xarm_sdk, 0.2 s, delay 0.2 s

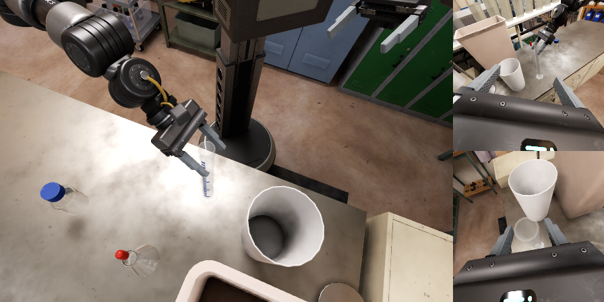R 461 -390 293, 60 47 -65, 62 -79 0, 64. L 396 -54 462, 28 -88 -38, -92 -13 -38, 110. Camera 662 -470 753, -40 23 -89, 39 92 6
right.set_servo_cartesian([460.7, -389.7, 293.4, 179.7, -49.1, 38.5])
right.set_gripper_position(494)
left.set_servo_cartesian([396.2, -54.2, 461.7, -134.8, -57.8, -122.2])
left.set_gripper_position(850)

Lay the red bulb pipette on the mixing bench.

right.set_servo_cartesian([419.1, -445.3, 338.7, 180.5, -48.2, 30.9])
left.set_servo_cartesian([394.1, -55.7, 463.1, -134.7, -57.8, -122.3])
